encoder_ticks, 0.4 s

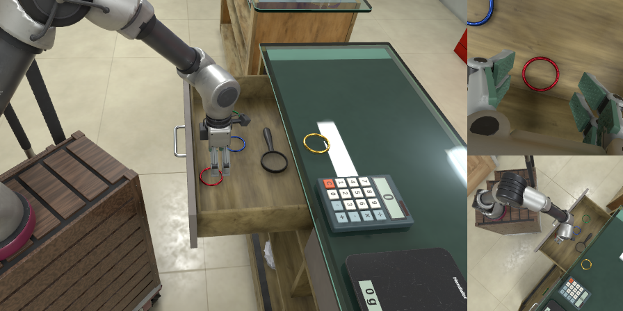R joints -70 35 104 -2 39 -153, 517 424 78, 2 2 -100, 70 -72 0, 83. Camera 937 -114 839, -39 56 -73, 78 62 6
1246,2443,3237,2031,2492,313,83

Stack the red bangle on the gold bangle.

1244,2482,3242,2030,2448,310,83
